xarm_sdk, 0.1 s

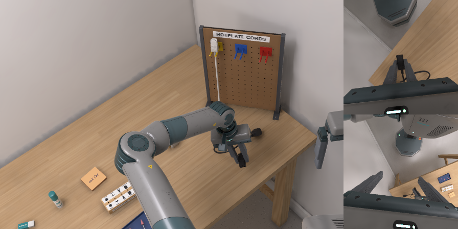R 345 -111 515, 0 0 -100, 0 100 0, 128. L 640 99 105, -6 -24 -97, 12 96 -24, 23. Camera -189 218 1429, 63 7 -77, -6 -99 -14
right.set_servo_cartesian([344.9, -111.2, 514.5, 179.9, -0.1, -180.0])
right.set_gripper_position(850)
left.set_servo_cartesian([640.1, 98.7, 105.5, -166.0, -1.7, 172.4])
left.set_gripper_position(152)

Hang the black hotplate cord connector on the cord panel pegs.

right.set_servo_cartesian([344.7, -111.6, 514.4, 179.9, -0.1, -180.0])
left.set_servo_cartesian([647.3, 87.5, 127.5, -157.4, -4.4, 180.9])
left.set_gripper_position(3)
